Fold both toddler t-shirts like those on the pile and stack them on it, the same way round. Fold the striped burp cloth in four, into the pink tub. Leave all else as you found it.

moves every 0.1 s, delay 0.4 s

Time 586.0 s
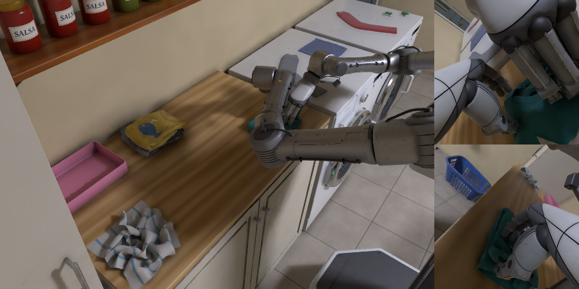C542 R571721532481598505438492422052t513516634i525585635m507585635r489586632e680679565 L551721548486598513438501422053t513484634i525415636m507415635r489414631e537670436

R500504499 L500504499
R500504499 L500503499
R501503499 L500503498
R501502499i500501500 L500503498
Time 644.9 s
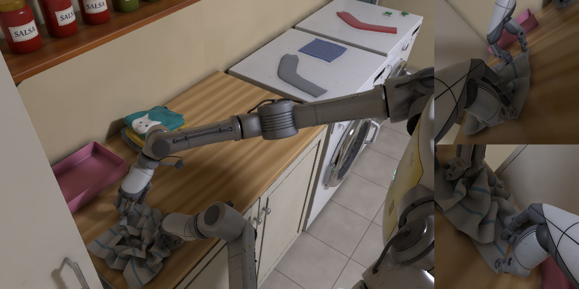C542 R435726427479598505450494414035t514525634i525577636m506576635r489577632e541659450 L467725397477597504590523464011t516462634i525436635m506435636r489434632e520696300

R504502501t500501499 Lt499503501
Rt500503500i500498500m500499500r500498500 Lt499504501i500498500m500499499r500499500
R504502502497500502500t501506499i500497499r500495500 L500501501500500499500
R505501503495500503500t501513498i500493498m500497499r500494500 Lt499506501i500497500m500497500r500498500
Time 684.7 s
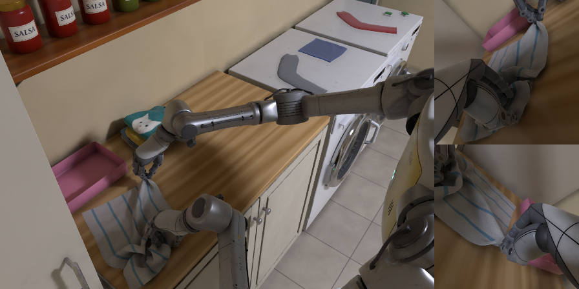C542 R443719454486599505419492441000t519553630i518564635m505556633r489556631e556669479 L464726399486599500592513463024t515470634i525430635m506429635r489434631e516694304

R516492509500506500500t502525485
R516493508500506500500t502524485
R516494508500506500500t502524485
R515494507500505500500t502524486e511502511
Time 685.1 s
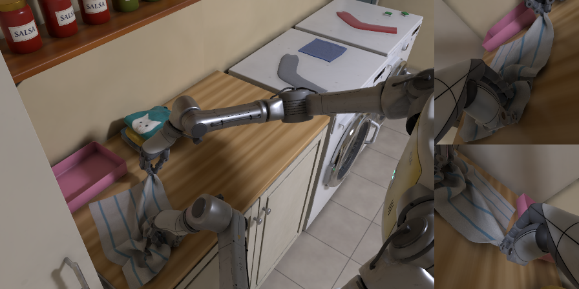C542 R449717458487599506415492447000t519553630i518564635m505556633r489556631e561672484 L464726399486599500592513463024t515470634i525430635m506429635r489434631e516694304

R515494508500505500500t502525486
R516494507500506500500t502525486
R516494507500506500500t502525486
R516496506500506499500t502524486
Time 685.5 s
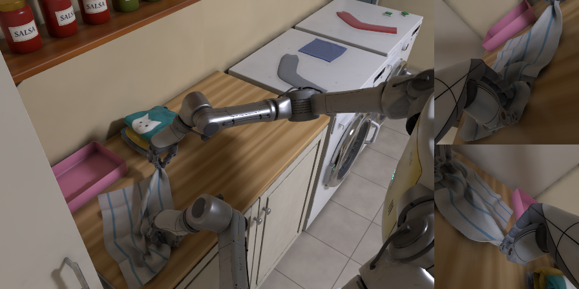C542 R455714462487599507411491455000t519553630i518564635m505556633r489556631e568675490 L464726399486599500592513463024t515470634i525430635m506429635r489434631e516694304

R515496506500506500500t502524485
R515496505500506500500t502524485
R515497505500506500500t502524485
R515497505500506500500t502524486
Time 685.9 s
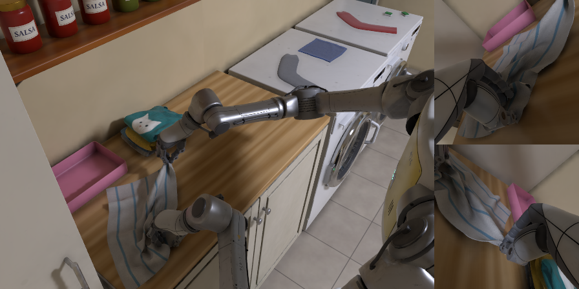C542 R461712465488599509407492463000t519553630i518564636m505556633r489556631e573677495 L464726399486599500592513463024t515470634i525430635m506429635r489434631e516694304

R515498505500505499500t502524486
R515498504500505499500t502524486
R515499504500506500500t502524486
R515498504500506500500t502524486
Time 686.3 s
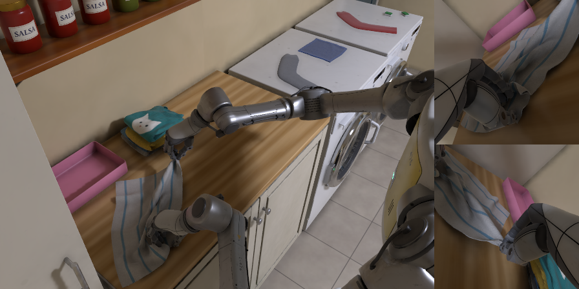C542 R468711468488599510404491472000t519553630i518564636m505556633r489556631e579680497 L464726399486599500592513463024t515470634i525430635m506429635r489434631e516694304

R515498503500506500500t502524486
R515498503500506500500t502524486
R516498502500506500500t502524486
R516499502499506499500t502524486
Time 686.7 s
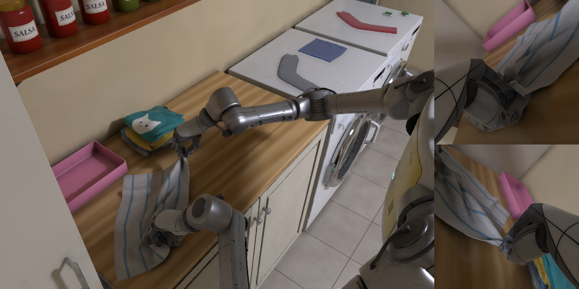C542 R474710470489599510402492480000t519553630i518564636m505556633r489556631e584682499 L464726399486599500592513463024t515470634i525430635m506429635r489434631e516694304

R515499502499506499500t502524486
R515499502500506500500t502524486
R516498501501506500500t502524486
R516499500500506500500t502524486
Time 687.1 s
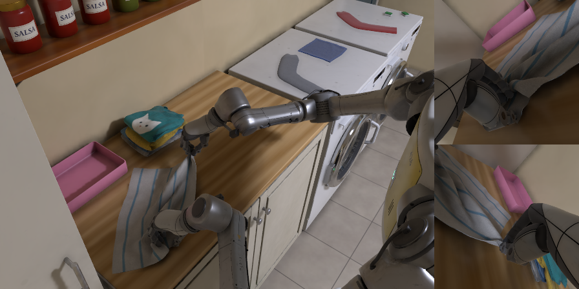C542 R480710471490599511401491489000t519553630i517564636m505556633r489556631e589685500 L464726399486599500592513463024t515470634i525430635m506429635r489434631e516694304

R516499500500506500500t502524486
R516499500500506500500t502524486
R516499500500506499500t502524486
R515499499500506499500t502524486
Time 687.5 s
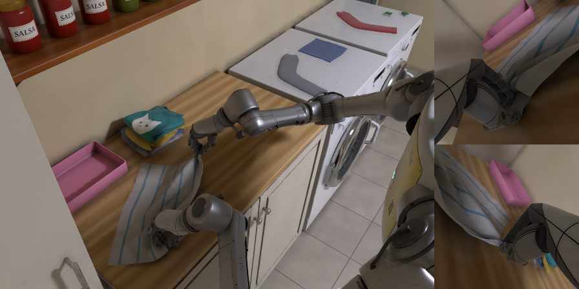C542 R487710472491599511400491498000t519553630i517564636m505556633r489556631e593688501 L464726399486599500592513463024t515470634i525430635m506429635r489434631e516694304

R515499499500506500500t502524486
R512499499500504500500t502524486
R507499499t502524486
R502499499500501499500t502524486
